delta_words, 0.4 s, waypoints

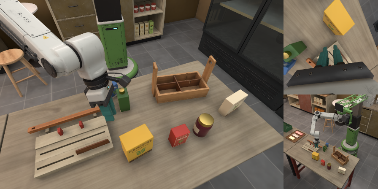R -110 423 283, 16 96 -22, -7 -22 -97, 20. Base. Camera 571, -1 75 66, 100 1 0

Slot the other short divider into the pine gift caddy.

R left 60 down 19 near 48 tipaway 12 ccw 22 tipright 8
